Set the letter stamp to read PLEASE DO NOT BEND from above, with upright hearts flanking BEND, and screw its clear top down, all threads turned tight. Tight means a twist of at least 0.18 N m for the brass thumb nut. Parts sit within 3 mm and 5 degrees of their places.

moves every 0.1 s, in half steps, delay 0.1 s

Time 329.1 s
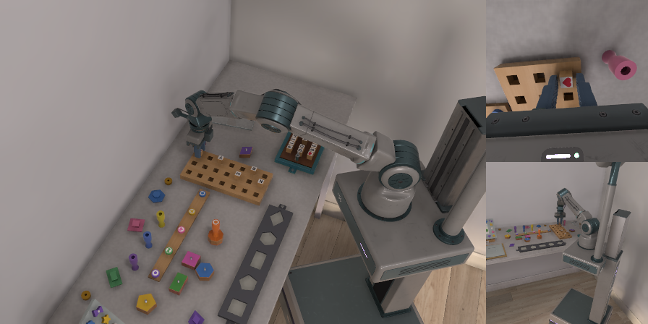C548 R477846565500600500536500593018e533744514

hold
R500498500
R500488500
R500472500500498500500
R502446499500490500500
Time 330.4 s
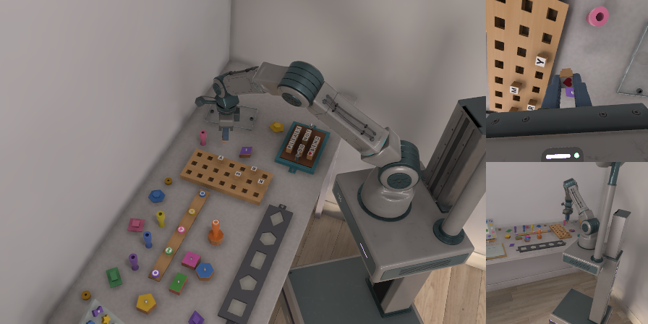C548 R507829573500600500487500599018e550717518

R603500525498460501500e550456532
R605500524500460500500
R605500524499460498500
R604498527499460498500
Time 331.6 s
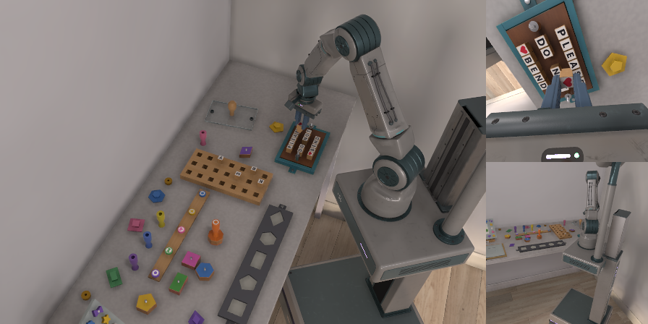C548 R570830588500600500418500557018e586699540

R577526518500468500500e539506542
R546532511500476500500
R519528505500486500500
R504516500500492500500
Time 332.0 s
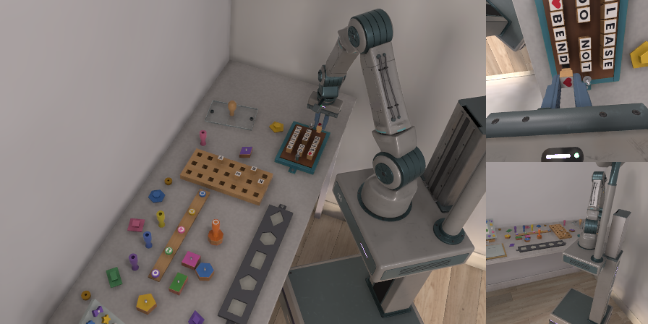C548 R584835591500600500408500539018e591701548

hold
R499500498500500500500
R497500499
R498502501
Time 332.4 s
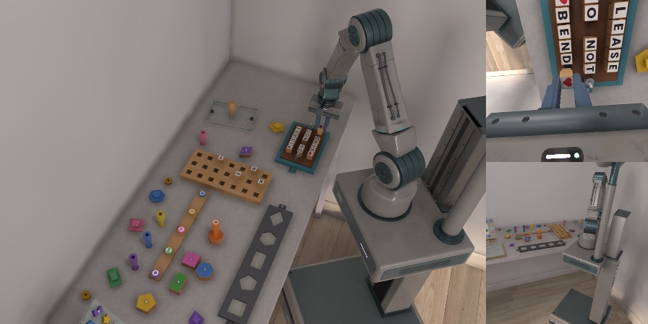C548 R584836591500600500407500537018e591701548

R501510502
R501518502
R501526502
R500532500500502500500
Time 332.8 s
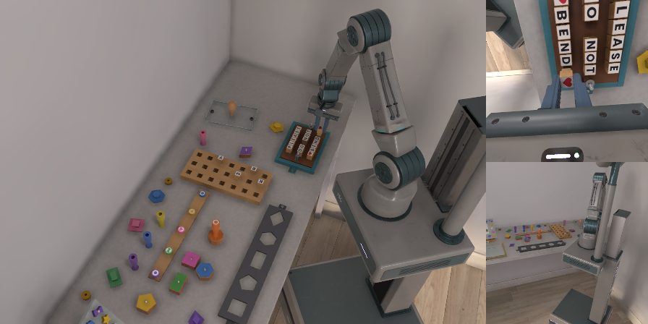C548 R584839591500600500407500537018e591703551

R500530500e501518523
R500524500e504514520
R501518502e504512516
R501516502e501510513
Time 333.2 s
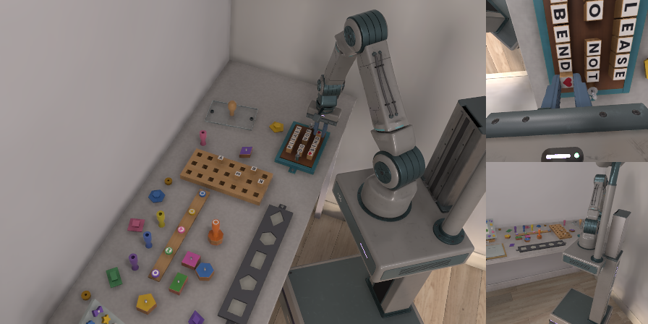C548 R584845591500600500408500538018e591707556

Re499506507
hold
hold
hold
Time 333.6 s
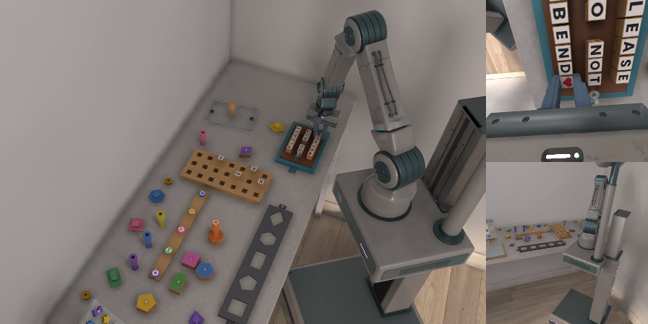C548 R584846591500600500408500538018e591708557

R501500502502500499510
hold
hold
R499500498
R499494498
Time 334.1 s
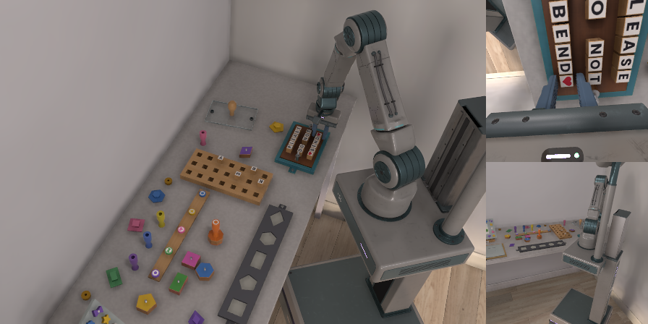C548 R584846591500600500408500538028e591708556

R500484500
R500464500
R496442502500498500500
R479426506500496500500
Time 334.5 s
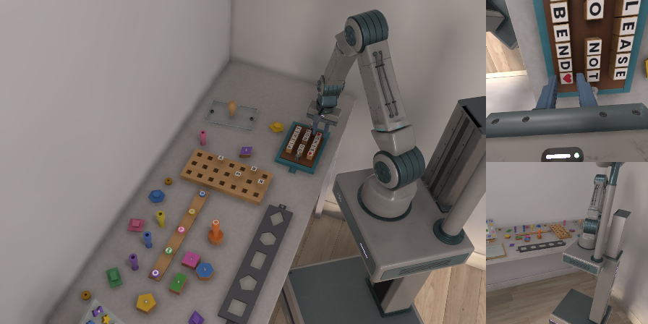C548 R584841592500600500408500538028e592703551

R457420516499496498500
R433434525499494498500
R414460533500494500500
R403484538498494501500
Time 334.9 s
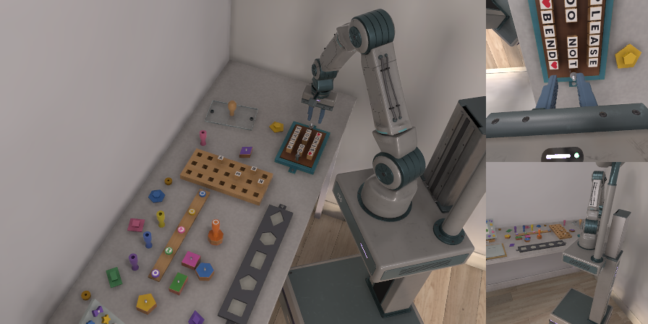C548 R574826595500600500406500534028e589699543

R399496539500494500500
R399500539500494500500
R399500537500494500500
R399502539
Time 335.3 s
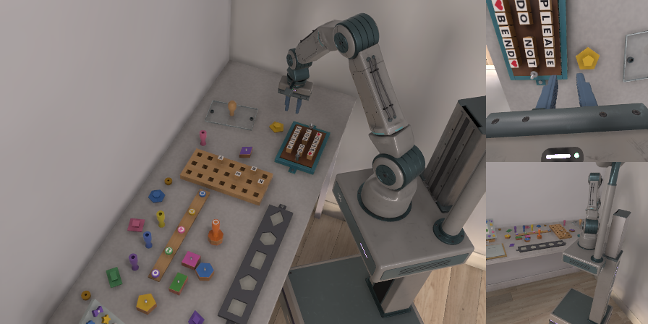C548 R553825604501600500405501530028e579707547

R397502538501496502500
R399500537501494502500
R399500539501494502500e449558517
R400502541500494500500
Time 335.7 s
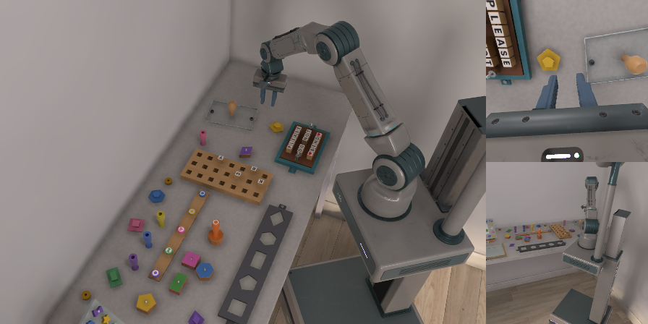C548 R531825612500600499404500527028e568718552

R399502537500494500500
R407506536503496501500
R418514532503496501500
R440520522501496502500
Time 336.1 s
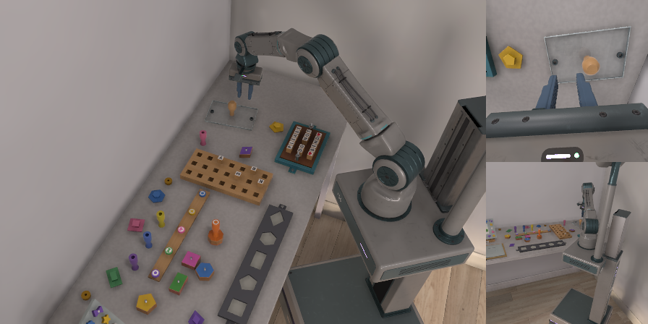C548 R511826620500600500403501523028e559735557

R469522513
R492516506
R498508501
hold
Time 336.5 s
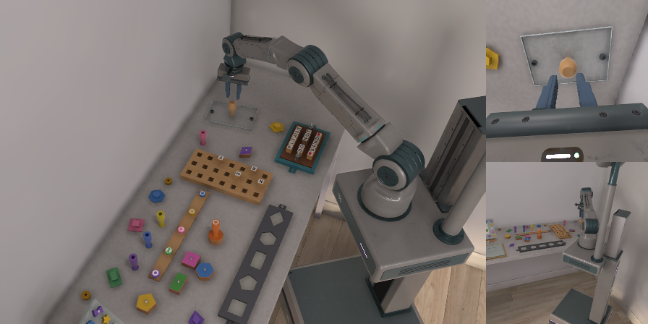C548 R505830622500600500402500522028e557741559

hold
hold
R499514498500498500522
R497530499
